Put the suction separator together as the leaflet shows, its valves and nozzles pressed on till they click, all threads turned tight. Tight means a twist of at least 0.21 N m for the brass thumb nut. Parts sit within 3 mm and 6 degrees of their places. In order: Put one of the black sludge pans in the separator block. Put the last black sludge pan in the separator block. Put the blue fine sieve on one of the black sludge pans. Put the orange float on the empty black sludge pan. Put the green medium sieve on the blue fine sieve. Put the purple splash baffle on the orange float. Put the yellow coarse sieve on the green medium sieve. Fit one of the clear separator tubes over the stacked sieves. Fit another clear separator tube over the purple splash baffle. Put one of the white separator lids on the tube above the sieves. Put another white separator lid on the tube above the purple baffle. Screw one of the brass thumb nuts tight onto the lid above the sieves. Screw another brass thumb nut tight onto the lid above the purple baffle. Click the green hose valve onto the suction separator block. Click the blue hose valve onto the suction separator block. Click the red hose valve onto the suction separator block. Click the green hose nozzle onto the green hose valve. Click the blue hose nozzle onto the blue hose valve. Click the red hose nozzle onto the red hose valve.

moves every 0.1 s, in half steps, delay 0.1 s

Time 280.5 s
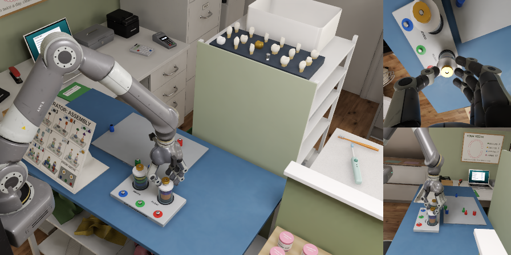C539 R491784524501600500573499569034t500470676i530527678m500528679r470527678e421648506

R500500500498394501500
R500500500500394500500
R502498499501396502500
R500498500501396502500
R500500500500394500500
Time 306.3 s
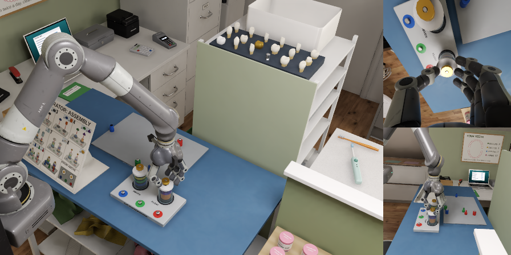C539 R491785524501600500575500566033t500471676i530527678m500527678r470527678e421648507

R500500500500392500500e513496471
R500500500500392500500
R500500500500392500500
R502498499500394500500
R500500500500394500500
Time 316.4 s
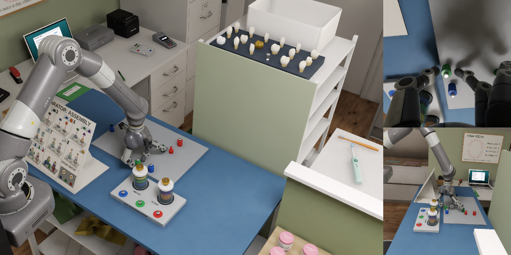C539 R461809572500600500570500571034t500470676i530621660m500527678r470624658e410663534

Rt500511500m500489500
Rt500507498i500499500m500490497r500499500
Rt500502500i500500499m500499500r500501499
Rt500504499m500494499
Rt500515495i500501499m500478492r500501499
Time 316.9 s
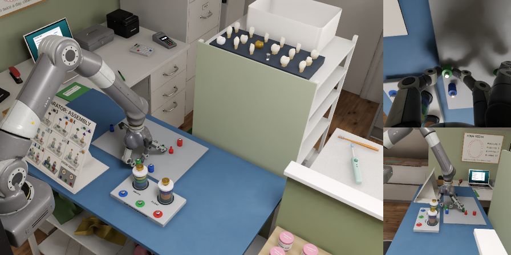C539 R461809572500600500570500571022t500476675i530620661m500522677r470621661e410663534

Rt500525490i500498502m500463482r500496503
Rt500528487i500495504m500460478r500492506
R500496500i500494505m500460478r500493506
R499476498500498500500t500527487i500493505r500496503
R500452496500496500500r500498501
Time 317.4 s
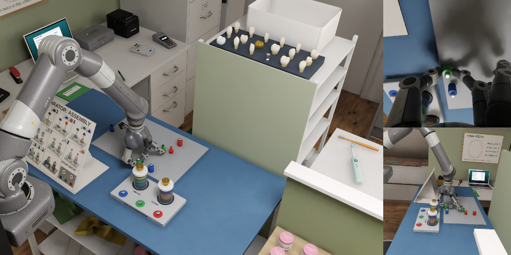C539 R461809572500600500570500571017t500479675i530615665m500519677r470611668e410663534

R501428486501486502500i500496502
R502414473501476502500r500497502
R507412458500462500500r500495503
R509420445500448500500e488446435
R508434436499442503500
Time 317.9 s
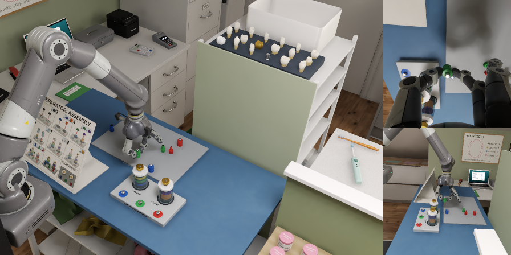C539 R462787564500600501551499586017t500479675i530603674m500519677r470606671e406647518

R509448431499438503500i500505497r500497502
R511460430499436503500
R509468431500436500500
R508474432500436500500
R508478432501438502500r500501499
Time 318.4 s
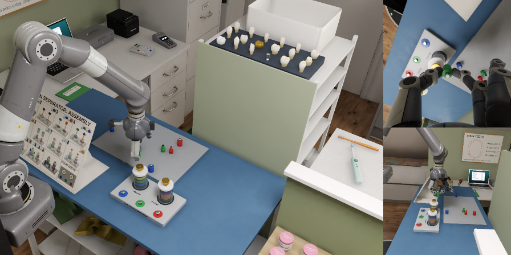C539 R464775546499600502493498600017t500479675i530606671m500519677r470603674e406638501

R509484431501438502500
R509494431500438500500
R510508433500436500500r500498501
R509524434501438502500
R508552441501446502500
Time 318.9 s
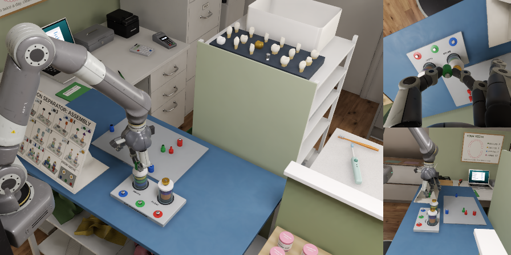C539 R466774527497600502437497578017t500479675i530607671m500519677r470602673e408635490

R507576451502454499500r500498501
R505590466502468499500
R502590480500482500500
R501572490499492498500m500459477r500498501
R501550497
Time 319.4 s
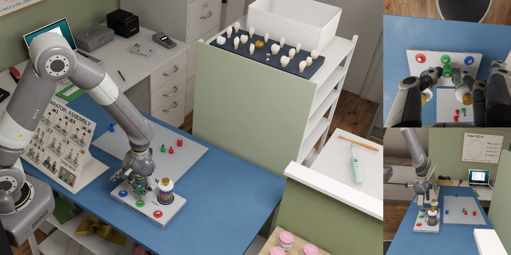C539 R468795517496600502416496554017t500479675i530607671m500519677r470600674e423644493

R499528498
R499514498
R500504500
R500502500
R500500500500498500500
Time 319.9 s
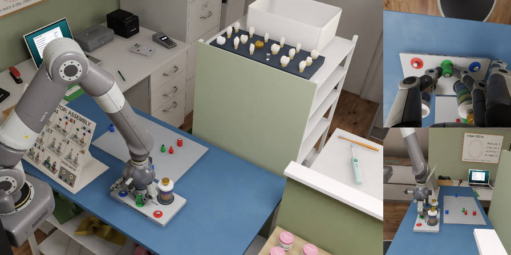C539 R468801517497600502416496554017t500479675i530607671m500519677r470599675e426646494

R500500500
hold
hold
R500506500
R500514500
R500520500
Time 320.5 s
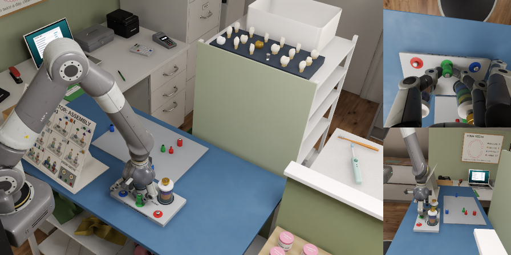C539 R468802517497600502415496553017t500479675i530607671m500519677r470599675e427646494

R500522500
R500522500
R499526498
R499524498501500502500
R500516500
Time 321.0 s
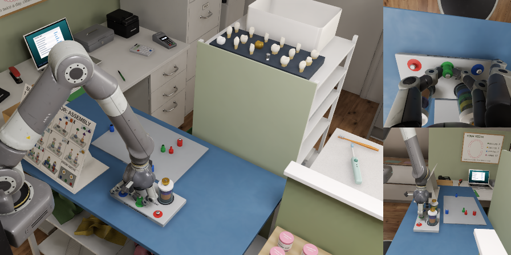C539 R468806517497600502415496553016t500480674i530607671m500520677r470599675e430649495

R498504501
R498496501e491496508
R498496501e493496507
hold
R500496500
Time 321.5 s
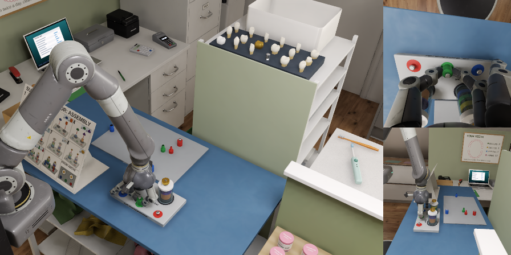C539 R468806517496600502415496553016t500480675i530607671m500519677r470599675e430649495

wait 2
Rt500514495m500478491
Rt500501500m500499500
Rt500499500m500501500
Rt500498500m500502500
Rt500497499m500503499
Rt500495500i500505497m500504500r500507496
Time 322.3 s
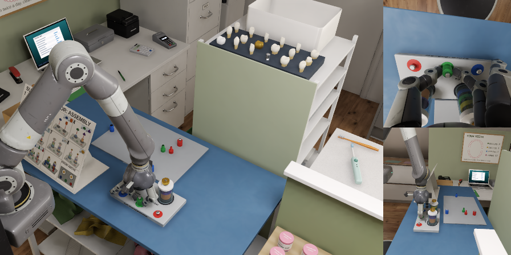C539 R468805517496600502415496553022t500477675i530607671m500522678r470599675e429648495

Rt500494500i500507495m500504500r500515491
Ri500507495r500516490
Rt500497501i500509493r500514490
Ri500508493r500511491
Ri500508493m500501500r500509492
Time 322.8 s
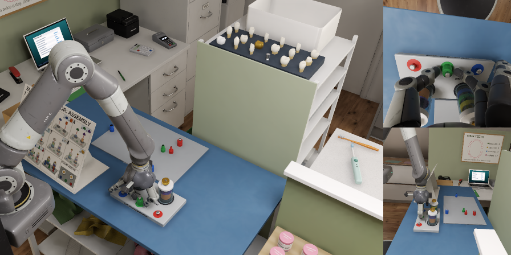C539 R468805517496600502415496553032t500471676i530616664m500526678r470616664e429648495

Ri500507494
Rr500504497
hold
R500486500i500501499
R498464501
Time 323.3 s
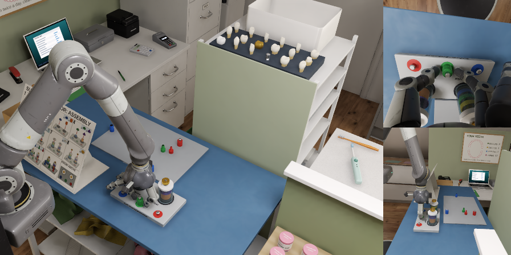C539 R468805517496600502415496553034t500470676i530624657m500527678r470625657e429648495

R500438507
R502416515
R504408530
R507414550499500498500
R511432571
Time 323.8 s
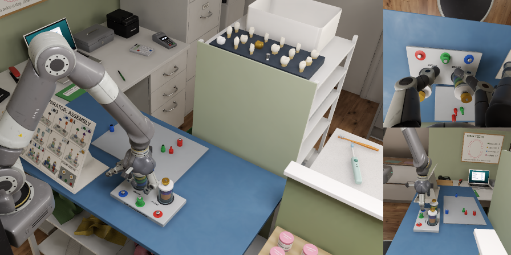C539 R468785521497600503415496553034t500470676i530624657m500527678r470625657e415638491

R513456590497502499500
R514484599497502499500
R516506603
R517522600499500498500
R514536595
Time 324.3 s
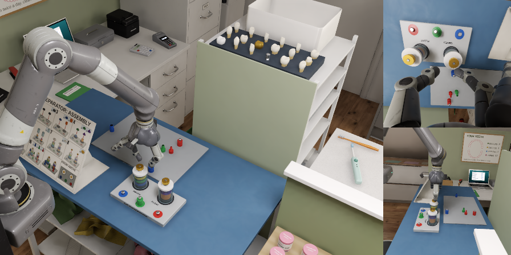C539 R472778544498600501416498554034t500470676i530624657m500527678r470625657e415641499

R511552583501500497500
R509568565
R507570542501500497500e521546550
R504558521
R500538507
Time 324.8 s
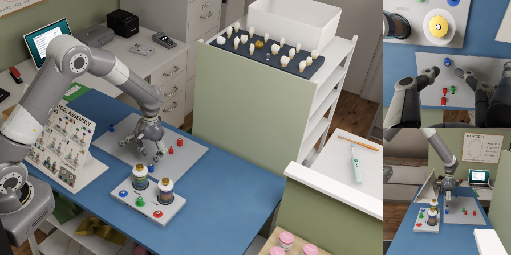C539 R475793564499600499416500554034t500470676i530624657m500527678r470625657e423655516

R500516500
hold
hold
hold
R499516498
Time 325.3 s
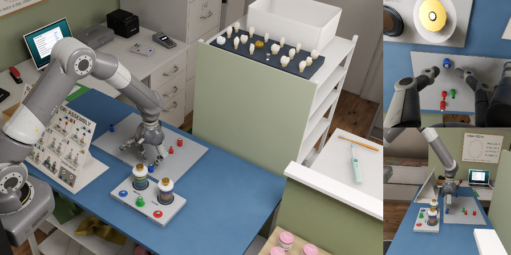C539 R475798565500600500416500554034t500470676i530624657m500527678r470625657e425657518

R501534497
R501540497
R500534500
R500528500
R500524500
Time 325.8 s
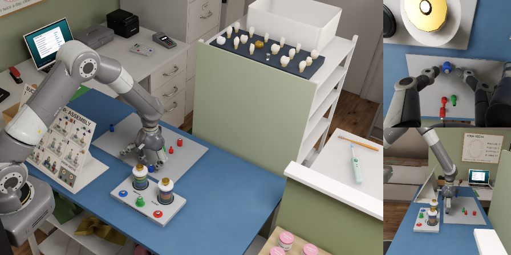C539 R475805565500600500416500554034t500470676i530624657m500527678r470625657e428661520

R500516500
hold
hold
hold
hold
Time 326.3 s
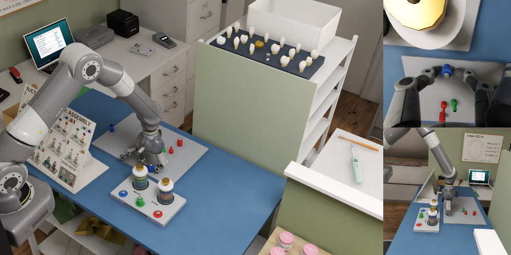C539 R475809564500600500416500554034t500470676i530624657m500527678r470625657e429664521

Rt500504500m500497500
Rt500511500m500489500
Rt500507498i500498502m500490497r500499501
Rt500503500i500501500m500499500r500500499
Rt500505498i500499501m500493498r500499500
Rt500516494i500496503m500477491r500497502
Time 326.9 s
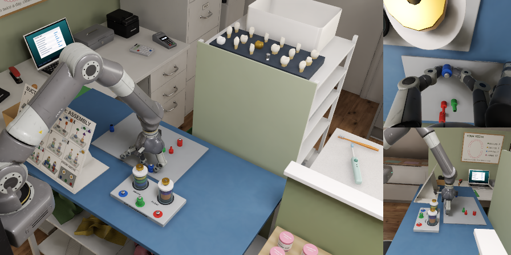C539 R475809564500600500416500554022t500476676i530625657m500522677r470623659e429664521

Rt500526489i500493506m500462481r500496504
Rt500528487i500492506m500460478r500495504
R500496500i500494505r500494504
R500478500i500495503m500460478r500494505
R499454498i500498501r500493505
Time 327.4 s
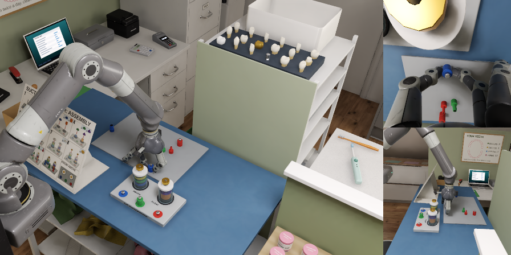C539 R475808564500600500416500554017t500479675i530611668m500519677r470614666e429663521

R497426495i500498501r500492505
R494410490i500494504r500495503
R487406482
R482408474501502502500i500495503r500497502
R472416458
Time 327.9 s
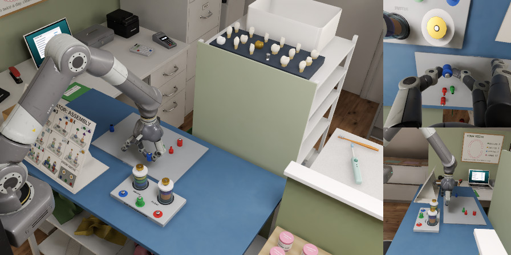C539 R473789562500600501416500554017t500479675i530605672m500519677r470605672e421651513

R464430445499502503500
R454456432i500499500r500499500
R447482425499502503500
R445508421500502504500i500498501
R447528422i500496502r500497501
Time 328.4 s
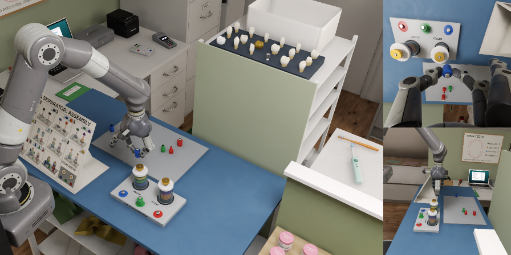C539 R462773547499600502417498556017t500479675i530602673m500519677r470602673e408637497

R456550433
R462568446499500503500r500495502e513508506
R473582463i500498501r500495502e534520524
R484584477e545530531
R493568488e543530528
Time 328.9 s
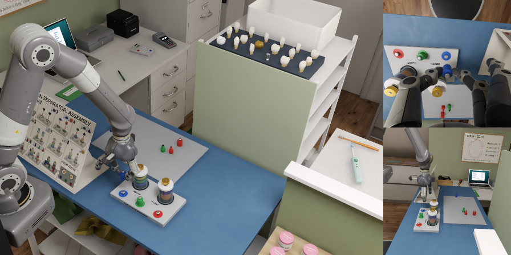C539 R451788530497600502417496556017t500479675i530598675m500519677r470597675e409637495

R497548495e532524522
R499528498e520514514
R499514498e510508505
R500504500e504502502
R500502500e503500501
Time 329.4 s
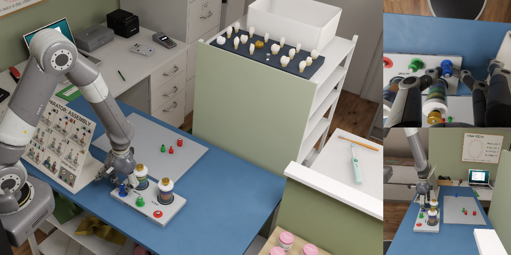C539 R450801529497600502417496556017t500479675i530597676m500519677r470595676e417643501

hold
R500500500
hold
hold
R500508500
R502514499
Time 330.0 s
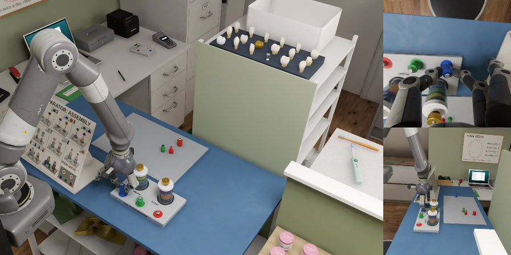C539 R450801529497600502417496556017t500479675i530597676m500519677r470595676e418643501

R503520501
R500522500
R499522498
R499526498
R497524499
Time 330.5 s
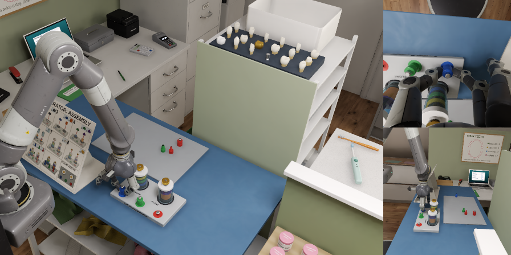C539 R450805529497600502417496556016t500480674i530597676m500520677r470595676e421646503

R498514501
R497504499
R497496499
R497496499
R499496498
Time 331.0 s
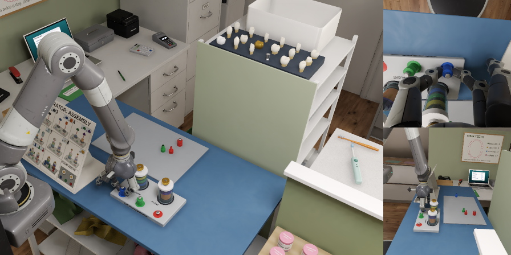C539 R450806529497600502417496556017t500480675i530597676m500519677r470595676e421646503

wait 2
Rt500514495m500478491
Rt500501500m500499500
Rt500499500m500501500
Rt500498500m500502500
Rt500497499m500503499
Rt500495500i500508496m500504500r500508496
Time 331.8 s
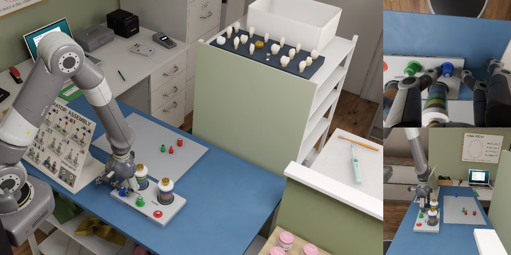C539 R450805529497600502417496556022t500477675i530597676m500522678r470595676e421646502

Rt500494500i500516490m500504500r500517491
Rt500495501i500516490m500503501r500517491
Ri500515490r500516489
Ri500513490r500514489
Ri500509492m500501500r500511491
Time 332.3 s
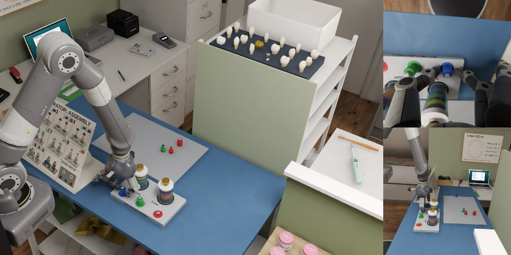C539 R450805528497600502417496556032t500471676i530617664m500527678r470614665e421646502

Ri500505495
Ri500503497r500504497
Ri500503497
R501486502
R501462502i500503497
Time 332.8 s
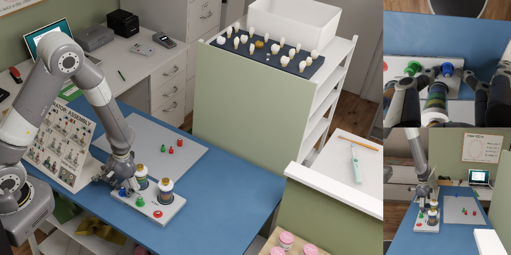C539 R450804529497600502417496556033t500471676i530617663m500527678r470625657e420645502

R503434505i500504497
R508412514
R519406528e441466477
R532414544i500505496e457480491
R541436564497500499500i500505496e488498507
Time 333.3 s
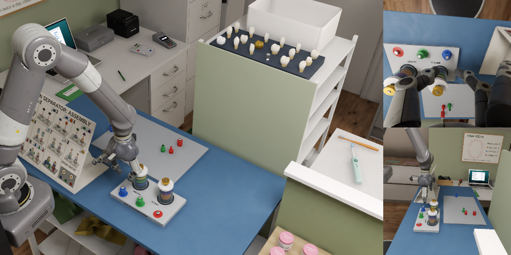C539 R454782535497600503417496556033t500471676i530621661m500528678r470625657e407636495

R553460575i500504496e514516527
R558484584e533530546
R561506587i500503497
R561520587
R558528584501498497500
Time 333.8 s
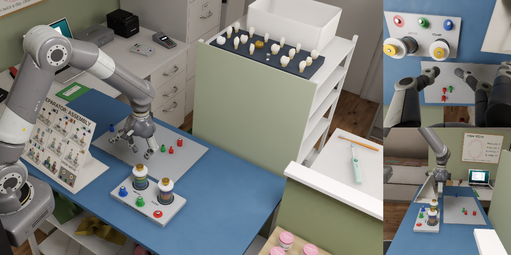C539 R470779557497600501417497556033t500471676i530622659m500528678r470625657e416645507

R558532584
R557532585
R557532585501500497500
R557534582
R556534583
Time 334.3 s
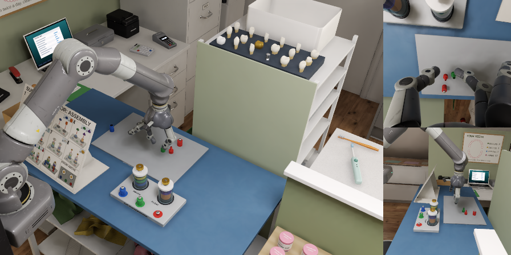C539 R486787580498600500417499555033t500471676i530623659m500528678r470625657e428664523

R558532584
R556530580501498497500
R551530572
R544526564
R537520552
